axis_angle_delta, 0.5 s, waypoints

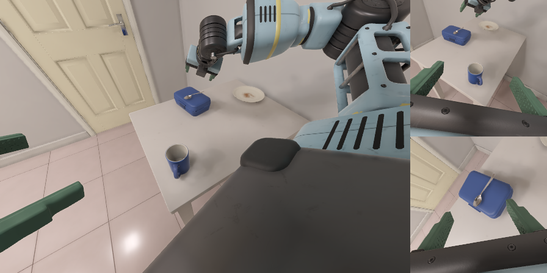R 600 -443 246, 63 -35 -69, -71 -62 -33, 88. L 391 21 338, 27 -87 -42, -96 -24 -12, 110. Camera 194 -57 479, 47 -49 -74, -72 -70 0

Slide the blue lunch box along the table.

right position: 9.5 2.3 -11.0; rotation: 0.68 0.15 -0.72 33.6
left position: 0.0 0.0 0.0
